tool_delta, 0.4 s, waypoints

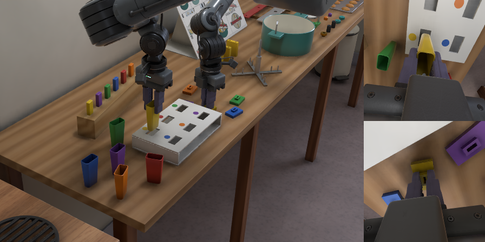R 123 946 1617, 0 100 0, -67 0 75, 12. L -49 833 1401, 0 100 0, 85 0 -53, 25. Base. Camera 969, 2 53 85, 100 -4 0

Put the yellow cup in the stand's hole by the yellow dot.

R500500501500500500488 L501500521500500499497 B500500500
